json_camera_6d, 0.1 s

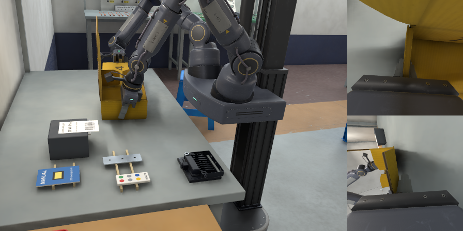R -247 -182 1477, 16 78 -61, -14 63 77, 0. L -192 -5 1192, -35 78 51, -18 -59 78, 9. Base. Camera 523, 6 -91 -41
{"right": {"position": [-0.247, -0.182, 1.477], "rotation": [-0.978, 0.036, -0.205, -0.137, 0.627, 0.767], "gripper": 0.000}, "left": {"position": [-0.192, -0.005, 1.192], "rotation": [-0.918, -0.183, -0.352, -0.183, -0.592, 0.785], "gripper": 0.009}, "base": [0.000, 0.000, 0.000]}

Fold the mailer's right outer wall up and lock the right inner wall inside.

{"right": {"position": [-0.246, -0.184, 1.467], "rotation": [-0.978, 0.034, -0.206, -0.158, 0.525, 0.836], "gripper": 0.012}, "left": {"position": [-0.187, 0.004, 1.201], "rotation": [-0.932, -0.179, -0.315, -0.199, -0.475, 0.857], "gripper": 0.000}, "base": [0.000, 0.000, 0.001]}
